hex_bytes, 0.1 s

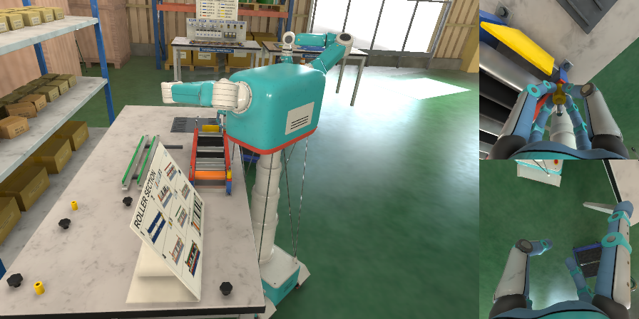R 281 445 1776, -1 100 0, -24 -1 97, 32, tips 0 -23 123, 92 0 112, 0 23 123, -94 0 111. L -40 646 1486, 0 100 0, 1 0 100, 16, tips 0 15 123, 14 0 124, 0 -15 123, -15 0 124. Base. Camera 1586, 3 49 87, 100 -6 0

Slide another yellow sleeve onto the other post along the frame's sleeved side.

800800800800800800BE7800800800800800800800800800800800800800800800800800800CFF80082A80182E8007FB8007D78027CA8007FC800800800
